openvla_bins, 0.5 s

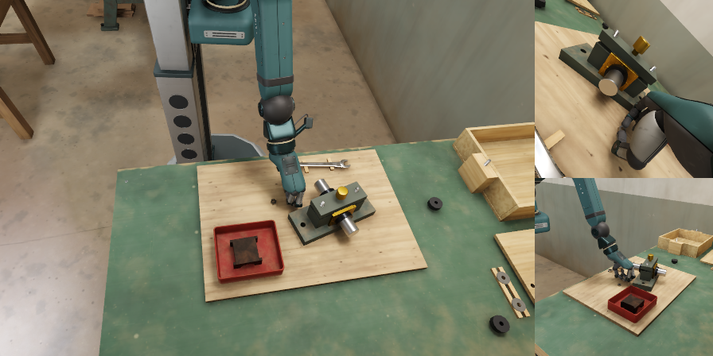R 56 49 843, -6 57 82, 31 79 -53, 2, tips 18 34 106, 18 58 108, 7 44 66. Base. Camera 725, 7 -57 -82

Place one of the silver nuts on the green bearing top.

130 107 98 128 128 128 0 128 128 128 128 128 128 128 129 127 128 128 128
